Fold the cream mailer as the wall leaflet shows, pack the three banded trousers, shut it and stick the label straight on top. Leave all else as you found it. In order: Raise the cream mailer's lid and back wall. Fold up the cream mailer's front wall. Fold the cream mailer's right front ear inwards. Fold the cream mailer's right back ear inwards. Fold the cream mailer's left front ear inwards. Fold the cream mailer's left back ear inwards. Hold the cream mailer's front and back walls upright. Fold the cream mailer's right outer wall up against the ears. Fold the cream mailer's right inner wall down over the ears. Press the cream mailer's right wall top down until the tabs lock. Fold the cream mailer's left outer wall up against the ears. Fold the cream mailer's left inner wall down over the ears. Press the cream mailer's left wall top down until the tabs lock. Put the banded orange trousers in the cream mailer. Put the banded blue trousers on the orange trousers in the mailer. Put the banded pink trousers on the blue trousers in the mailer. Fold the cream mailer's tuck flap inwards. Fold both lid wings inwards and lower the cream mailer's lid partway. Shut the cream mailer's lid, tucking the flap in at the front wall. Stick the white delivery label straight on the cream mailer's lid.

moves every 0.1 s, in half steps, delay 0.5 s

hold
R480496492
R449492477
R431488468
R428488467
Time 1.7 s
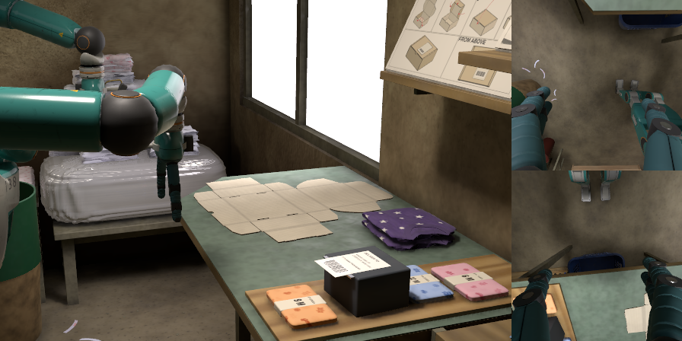C516 R460612557501600500475500597126t500425646i512574647m488574647e454556483 L400601652500600500526500403126t500575645i512426647m488426647e329521664

R448494475
R478498490
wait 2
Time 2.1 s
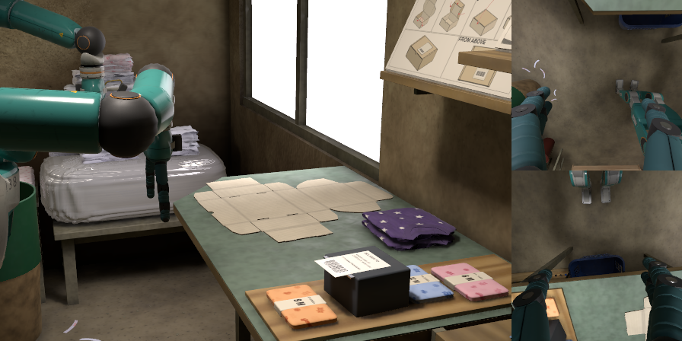C516 R449610552501600500475500597126t500425646i512574647m488574647e454556479 L400601652500600500526500403126t500575645i512426647m488426647e329521664

hold
R500500500 B501501500
B504504499
B507509498
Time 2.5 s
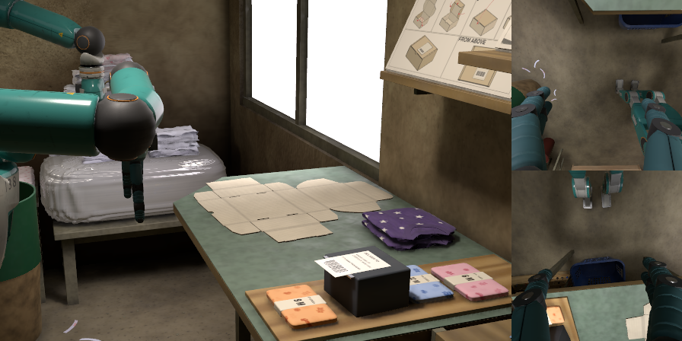C516 R444609550501600500475500597126t500425646i512574647m488574647e454556476 L400601652500600500526500403126t500575645i512426647m488426647e329521664

B511513498
B515517498
B518521497
B520525496
B523528495
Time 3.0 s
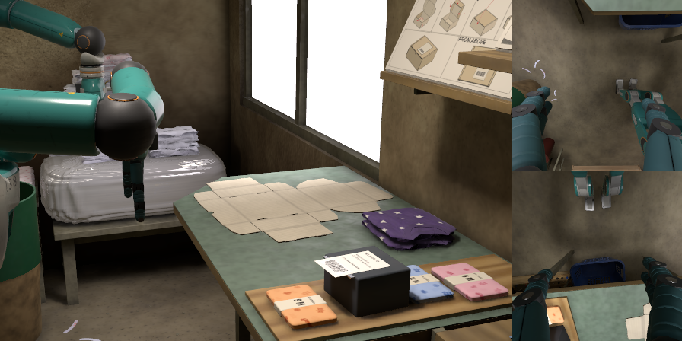C516 R445609551501600500475500597126t500425646i512574647m488574647e455556478 L400601653500600500525500403126t500575645i512426647m488426647e331521666

B526530495
B528532495
B529534494
B530536494
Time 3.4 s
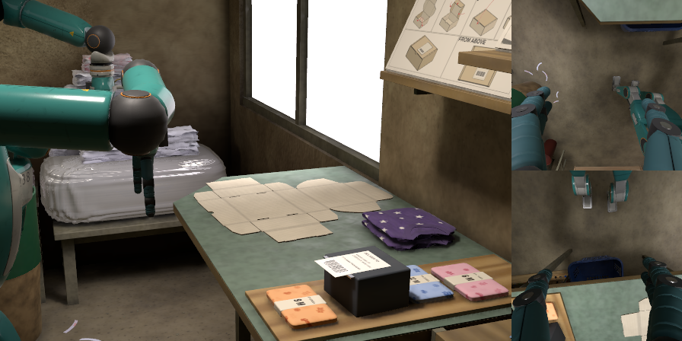C516 R449609560501600500476500597126t500425646i512574647m488574647e459556488 L406601663500600500525500403126t500575645i512426647m488426647e337521677

B531537494
B531537494
B531537494
B531537494
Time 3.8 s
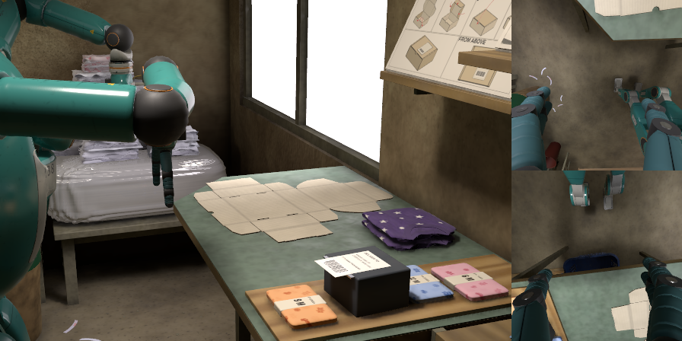C516 R458609574501600500477500597126t500425646i512574647m488574647e467556503 L416601678500600500523500403126t500575645i512426647m488426647e347521694

B530536494
B528533494
B527531495
B525529496
